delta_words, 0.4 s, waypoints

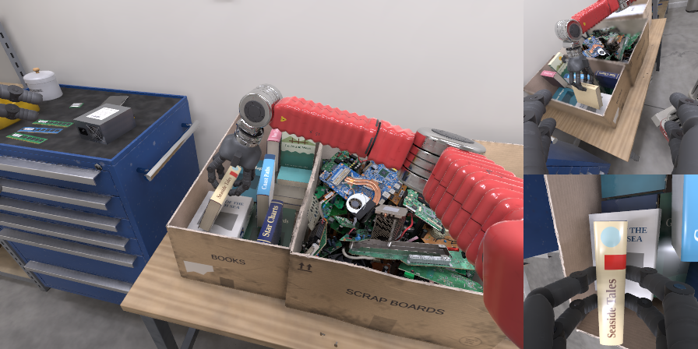R -88 448 553, -37 92 9, 90 39 -22, 23, tips 18 -19 146, 18 20 146, -18 19 146, -18 -20 146. L -318 185 304, 77 57 30, 14 30 -94, 126, tips 18 74 147, 18 -74 147, -18 -74 147, -18 74 147. Camera 688, 0 60 80, 100 0 0

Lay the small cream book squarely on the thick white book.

R left 1 down 16 near 2 tipaway 4 cw 1 tipleft 16 close 15t500531483i500457473m500456472r500543473 L near 1 tipaway 0
